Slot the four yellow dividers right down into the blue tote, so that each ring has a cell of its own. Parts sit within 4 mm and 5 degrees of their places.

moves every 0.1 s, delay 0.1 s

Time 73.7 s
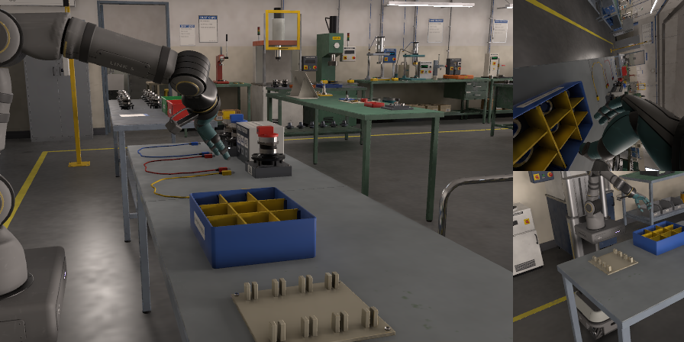C512 R481549523548585521464497593044t513511605i517568606m504568606e396493471

done
